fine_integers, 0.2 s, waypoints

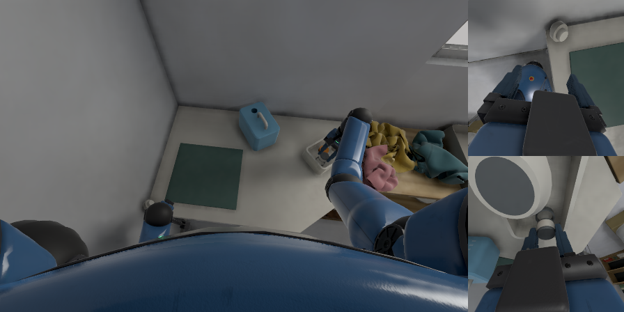R 500 -413 96, -16 20 -97, -77 -64 0, 36. L 243 275 102, 16 30 -94, 88 -47 0, 94. Camera 93 -1 904, 45 -1 -89, -2 -100 0
50014,-41255,9571,-27278,12754,3551,3647,24344,27519,10243,-25134,-15073,-4357,9400

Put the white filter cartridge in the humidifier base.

50026,-41259,8241,-27254,12799,3535,3162,24350,27515,10241,-25134,-15072,-4356,9400
